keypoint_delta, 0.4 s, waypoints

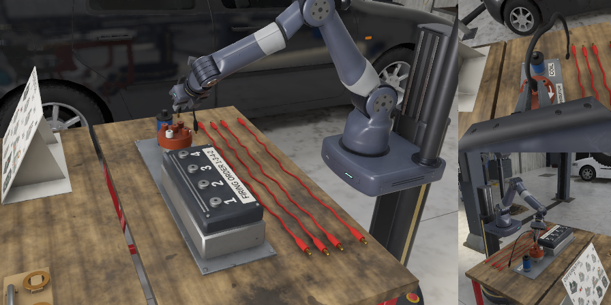R -139 570 1319, -40 72 57, 82 0 58, 15. Base. Camera 779, 2 49 87, 100 -3 0

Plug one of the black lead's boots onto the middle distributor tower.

R488506496512499511487498493
